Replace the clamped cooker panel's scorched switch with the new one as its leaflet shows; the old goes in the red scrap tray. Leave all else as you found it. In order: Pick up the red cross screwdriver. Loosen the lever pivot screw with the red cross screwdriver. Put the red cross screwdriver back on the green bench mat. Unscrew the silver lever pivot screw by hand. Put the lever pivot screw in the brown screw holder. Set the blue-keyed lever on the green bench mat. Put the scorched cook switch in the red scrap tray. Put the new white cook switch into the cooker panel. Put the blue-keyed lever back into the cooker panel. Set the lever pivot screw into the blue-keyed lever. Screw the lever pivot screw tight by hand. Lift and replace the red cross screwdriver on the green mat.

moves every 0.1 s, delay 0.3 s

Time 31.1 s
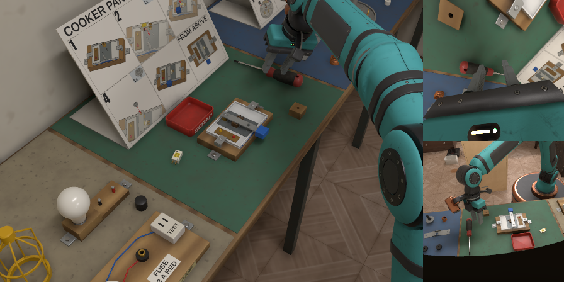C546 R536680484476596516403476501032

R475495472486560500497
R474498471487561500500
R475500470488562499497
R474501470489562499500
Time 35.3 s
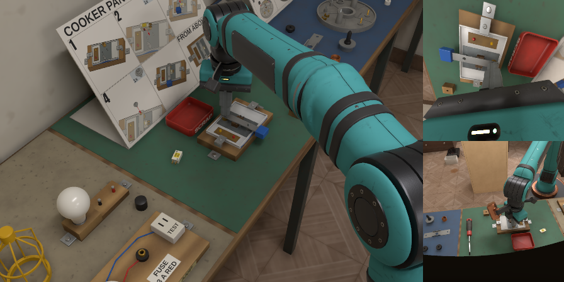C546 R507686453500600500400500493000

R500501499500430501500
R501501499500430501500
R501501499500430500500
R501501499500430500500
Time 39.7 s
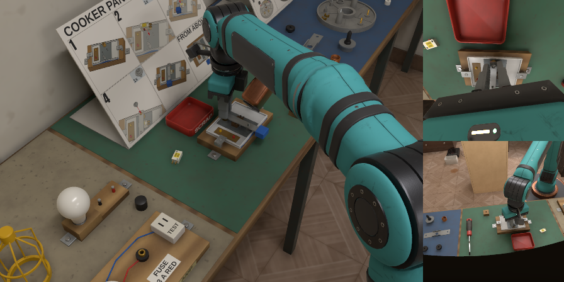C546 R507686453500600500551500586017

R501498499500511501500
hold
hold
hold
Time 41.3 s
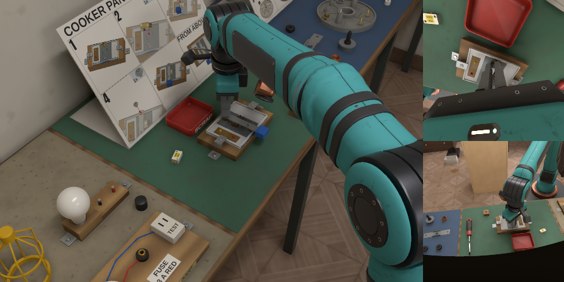C546 R507686453499600500479500598007

R501499499501431500500
R501499499501431500500
R501499499501430500500
R501499499500430500500
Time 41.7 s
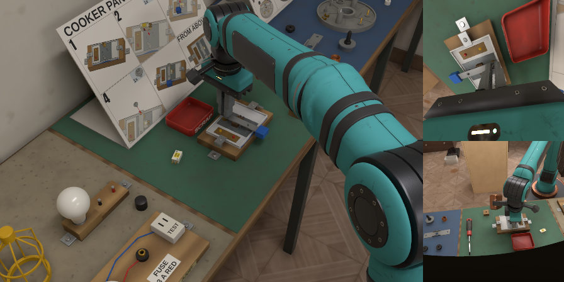C546 R507686453500600500414500552007

R501499499500430500500
R501499499500430500500
R501499499501431500500
R501499499501431501500
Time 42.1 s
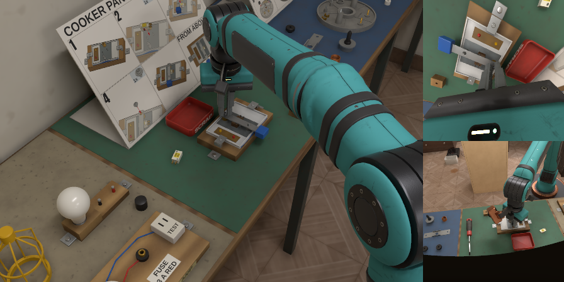C546 R507686453500600500404500473007

R501499499500431500500
R501499499500430500500
R501499499500430500500
R501499499500430500500
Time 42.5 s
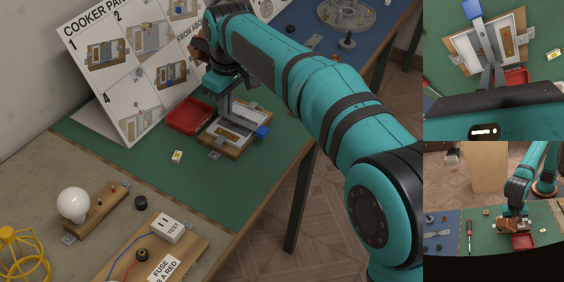C546 R507686453500600500454500411007

R501499499500431500500
R501499499500431500500
R501499499500430500500
R501499499500430500500
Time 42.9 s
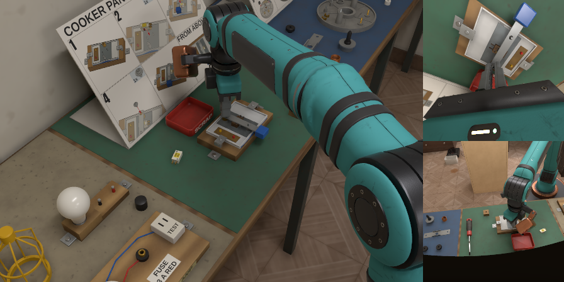C546 R507686453500600500533500406007

R501499499500430500500
R501499499500431500500
R501499499500441500510
R501499499500462499500
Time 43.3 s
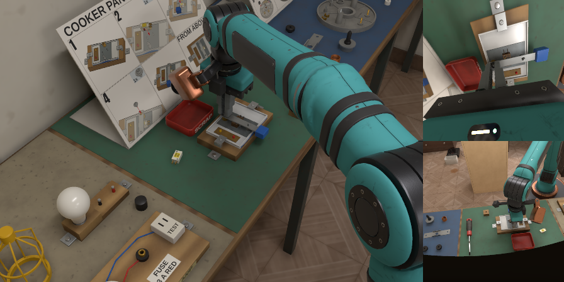C546 R507686453499600500591501459007

R501498499500493499500
R500498499500527500500
R500498499500551500500
R501498499500564500500
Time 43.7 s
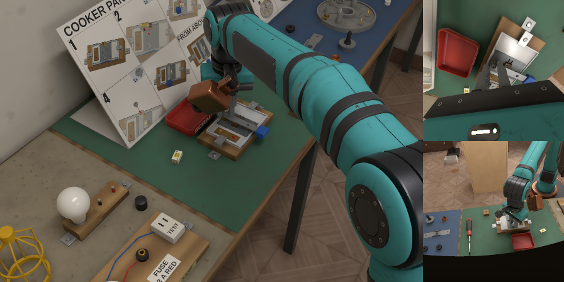C546 R507686453500600500600500509017

R501498499500569500500
R501498499500570500500
R501498499500570500500
R501498499500569500500
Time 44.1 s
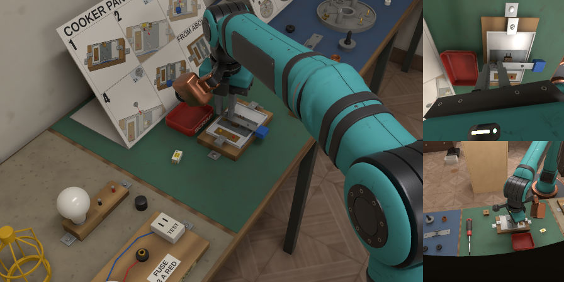C546 R507686453500600500585500447017

R501498499501569500500
R500498498501570500500
R500499498501570500500
R500499499500570500500
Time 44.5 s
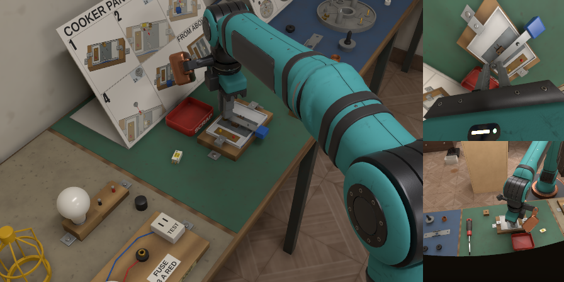C546 R507686453500600499519499402017

R501499499500569500500
R501498499500569500500
R501498499501569500500
R500498499501570500500
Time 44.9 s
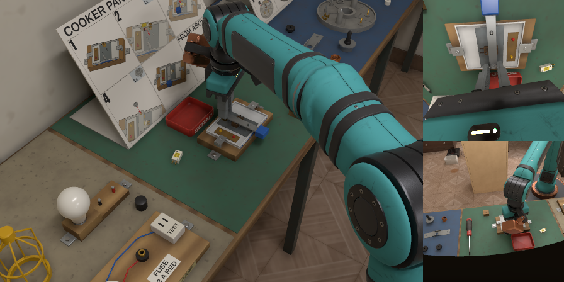C546 R507686453500600499441499419017

R500498499500570500500
R500498499500570500500
R501498499500569500500
R501499499500569500500
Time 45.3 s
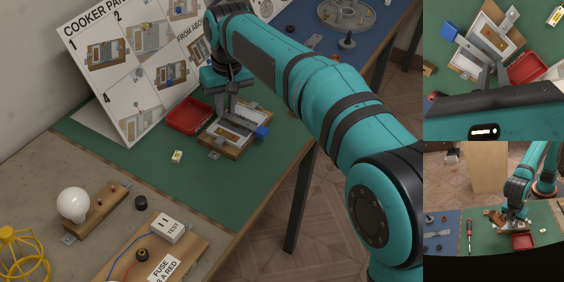C546 R507686453500600500401500487017

R501499499500569500500
R501499499500570500500
R501498499499570500500
R500498499499570500500
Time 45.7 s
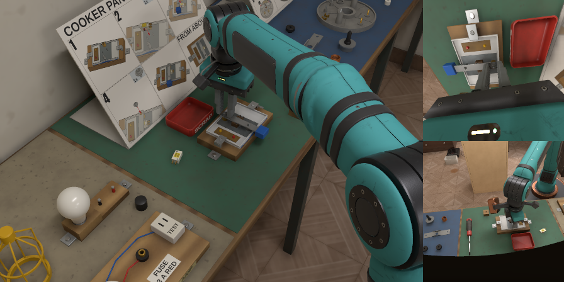C546 R507686453499600500422499563017

R500498499499570500500
R500499499500569500500
R501498499500569500500
R501498499500569500500
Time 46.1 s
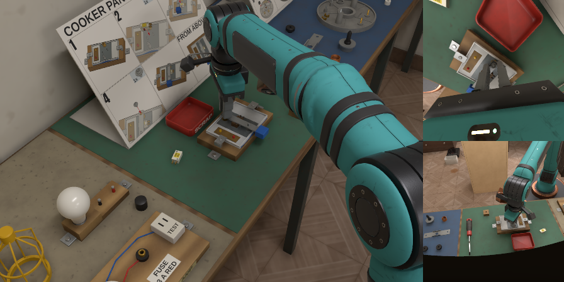C546 R507686453500600500493500600017

R501498499499568500500
R501499499499552500500
hold
R501498499500511501500
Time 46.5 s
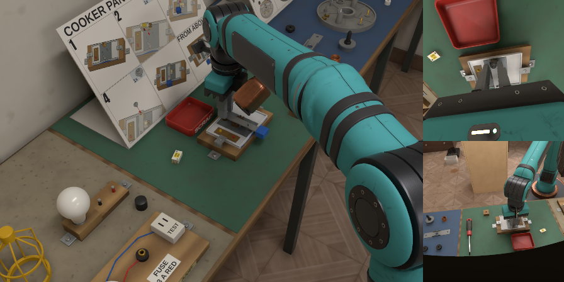C546 R507686453500600500567500574017

hold
hold
hold
R500499499500499500483
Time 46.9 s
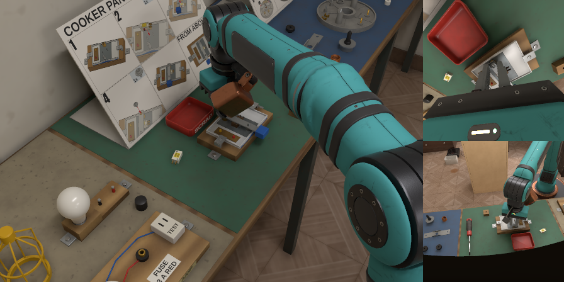C546 R507686453500600500584500554017

R500499499500496500500
R500499499500477500500
R501499499501456500500
R501499499501439500500
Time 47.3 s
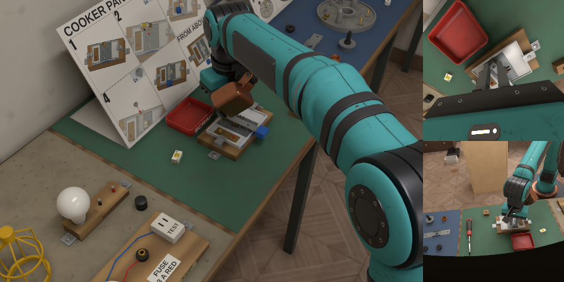C546 R507686453500600500583500555007

R501498499501433500500
R500498499500431499500
R500499499500431499500
R500499499500430500500
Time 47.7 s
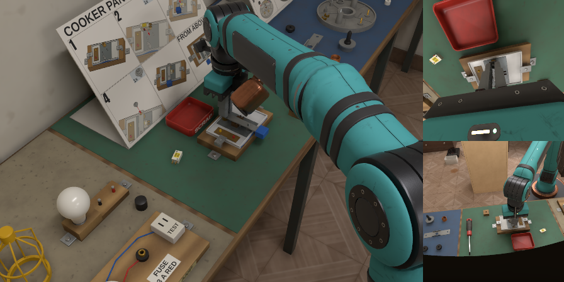C546 R507686453499600500538500592007

R500499499501430500500
R500499499501430500500
R501499499501430500500
R501499498500431500500
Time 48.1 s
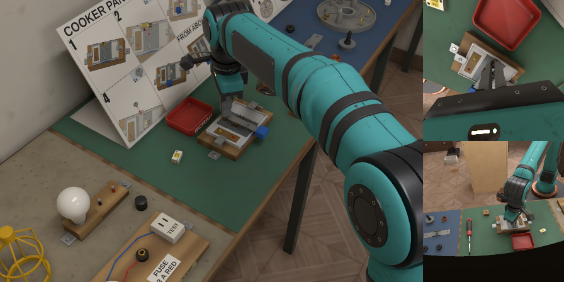C546 R507686453500600499459501591007

R501499498500431501500
R501499498500431501500
R501499498500430500500
R501499498500430500500
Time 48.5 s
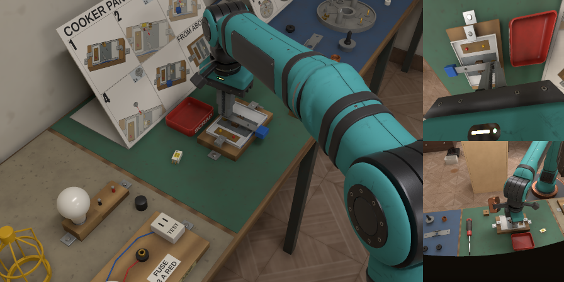C546 R507686453500600500406500533007

R501499498500430500500
R501499498500430500500
R501498498500431500500
R501498498500431500500
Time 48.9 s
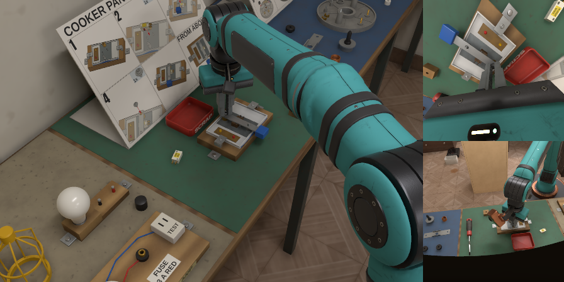C546 R507686453500600500411500454007

R501498498499431500500
R501498499499430500500
R501498499499430500500
R501498499500430500500
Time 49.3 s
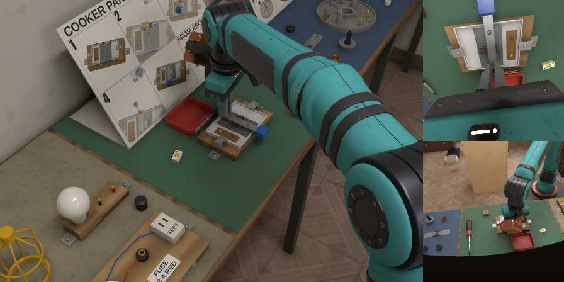C546 R507686453500600501473501404007

R501498499500430500500
R501498499500431500500
R501499499500431500500
R501499499500431500500
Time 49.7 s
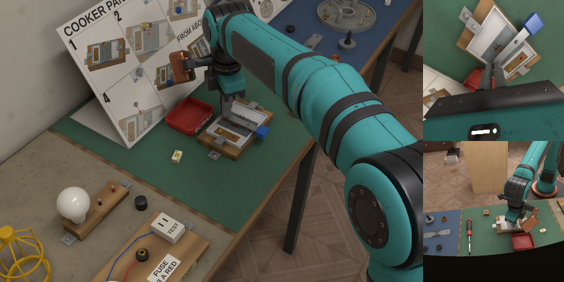C546 R507686453500600501552501414007

R501498499500430500500
R501498499500440499510
R501498499500462499500
R501499499500493499500
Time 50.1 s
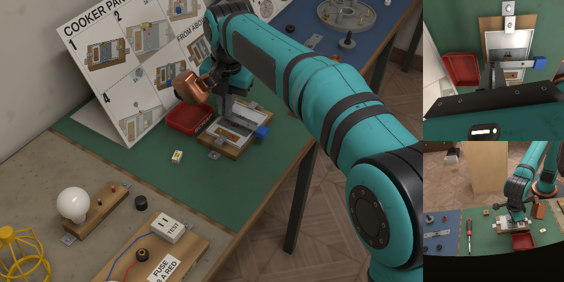C546 R507686453499600500595501468007

R501499499500527500500
R500499499500551500500
R500498499500564500500
R500498499500569500500
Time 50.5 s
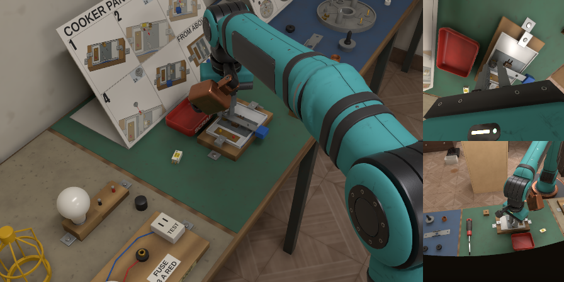C546 R507686453500600500600500500017

R501498499500570501500
R501498499500570501500
R501498499500570500500
R501498499500569500500
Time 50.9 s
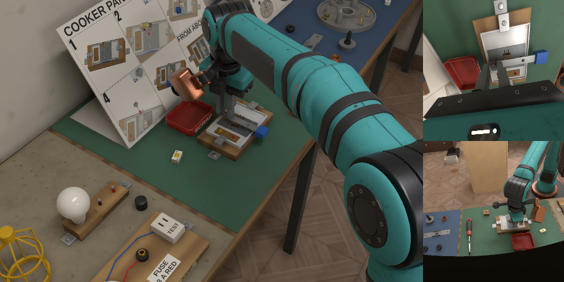C546 R507686453500600500572500431017

R501499499501569500500
R501498498501569500500
R501498498501570500500
R500498499500570500500
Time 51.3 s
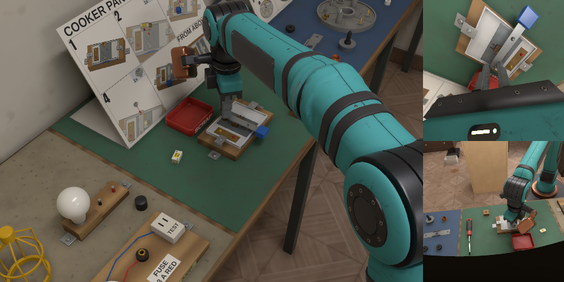C546 R507686453500600499499499400017

R500499499500570500500
R500499499500570500500
R501498499500569500500
R501498499500569500500
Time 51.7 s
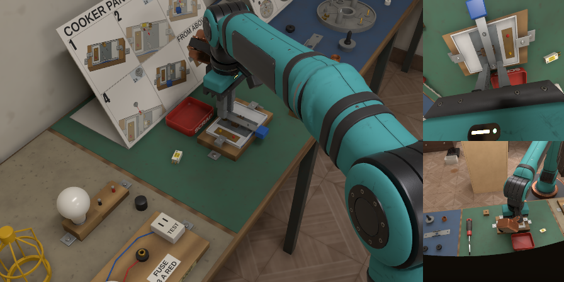C546 R507686453500600500426500432017

R501498499500569500500
R500498499500570499500
R500498499500570499500
R500498499500570500500
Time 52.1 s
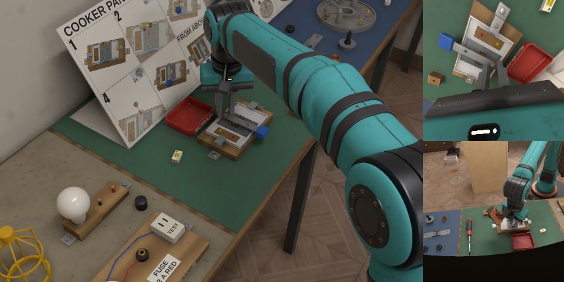C546 R507686453499600500400499507017

R501499499500569500500
R501499499500569500500
R501499499500569500500
R501499499500570500500
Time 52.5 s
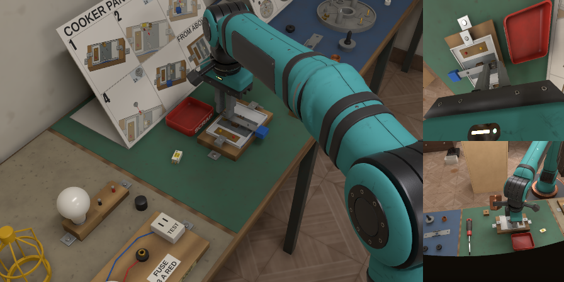C546 R507686453500600500437500578017

R501498499500570500500
R501498499499570500500
R500498499499570501500
R500498499500568501500
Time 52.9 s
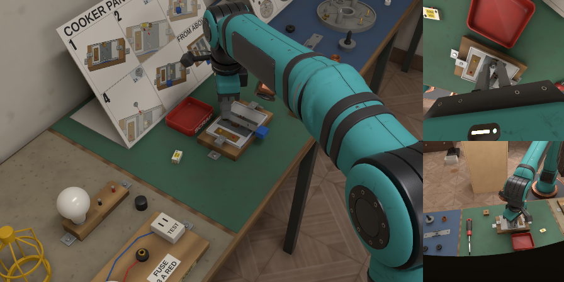C546 R507686453500600501513499599017

R501498499500551500500
R501498499500529500500
hold
hold
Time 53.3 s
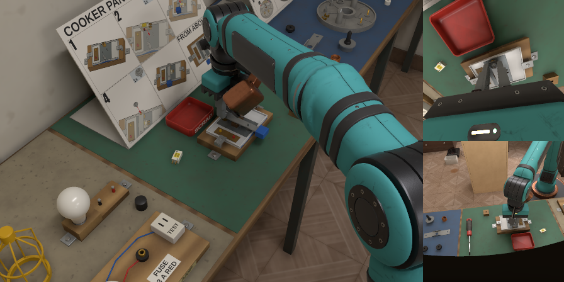C546 R507686453500600500579500562017

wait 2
R500499499500499500483
R500499499500496500500
R501498499500477500500
R501498499500456500500
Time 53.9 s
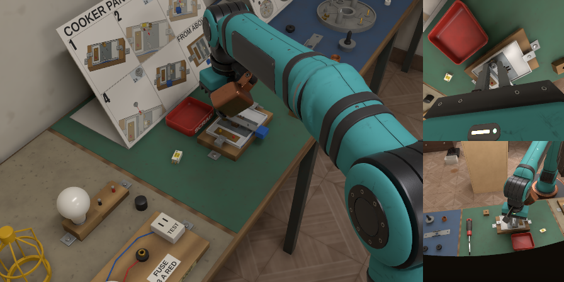C546 R507686453500600500584500554017

R501498499500439500500
R501498499500433500500
R500498499500431500500
R500498499501431500500
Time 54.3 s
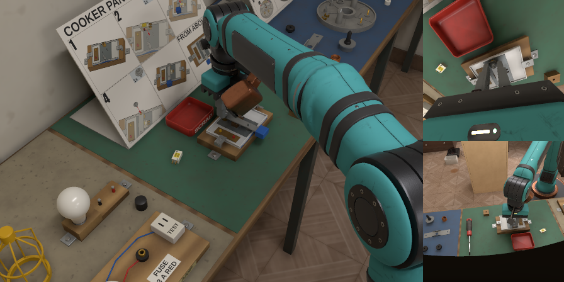C546 R507686453500600500556500583008

R500498499501431500500
R500498499501430500500
R501498499501430500500
R501498499500430500500
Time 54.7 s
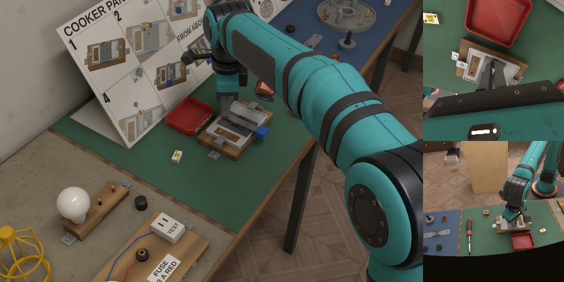C546 R507686453500600500489500599007

R501499499500431500500
R501498498500431500500
R501498498501431501500
R501498498501430501500
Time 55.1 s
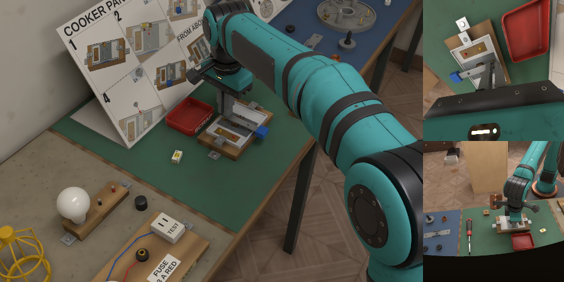C546 R507686453500600499414501551007

R501499498500430501500
R501499498500430500500
R501499498500430500500
R501498498500431500500
